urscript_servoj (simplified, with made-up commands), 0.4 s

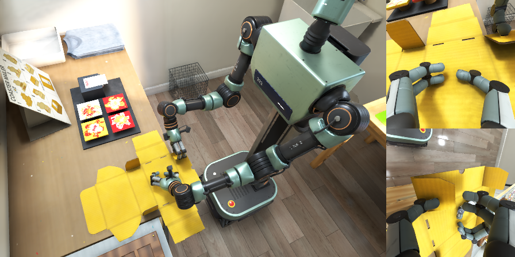R joints 9 -6 93 32 -100 -84, 463 -60 35, 0 61 -80, -1 80 61, 39, tips 0 -28 129, 12 28 131, -12 28 131. L joints 26 -9 57 44 -76 -15, 568 -23 11, 11 -77 -62, -97 5 -23, 19, tips 0 18 129, 12 -18 131, -12 -18 131. Torso joints 746. Base. Camera 700 420 1028, -30 -49 -82, -90 43 7
right: servoj([0.1590, -0.1043, 1.6165, 0.5571, -1.7398, -1.4603])
right: rq_move(176)
right: set_thumb([0.000, -0.028, 0.129])
right: set_index([0.012, 0.028, 0.131])
right: set_middle([-0.012, 0.028, 0.131])
left: servoj([0.4492, -0.1562, 0.9974, 0.7635, -1.3198, -0.2537])
left: rq_move(216)
left: set_thumb([0.000, 0.018, 0.129])
left: set_index([0.012, -0.018, 0.131])
left: set_middle([-0.012, -0.018, 0.131])
set_torso([0.746])
set_base([0.000, 0.000, 0.0000])

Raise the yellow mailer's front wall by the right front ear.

right: servoj([0.1323, -0.1120, 1.7380, 0.3755, -1.8561, -1.4611])
right: rq_move(185)
right: set_thumb([0.000, -0.026, 0.129])
right: set_index([0.012, 0.025, 0.130])
right: set_middle([-0.012, 0.025, 0.130])
left: servoj([0.4373, -0.1512, 0.9548, 0.7790, -1.2789, -0.3087])
left: rq_move(203)
left: set_thumb([0.000, 0.025, 0.133])
left: set_middle([-0.012, -0.017, 0.131])
set_torso([0.745])
set_base([0.000, 0.000, -0.0004])
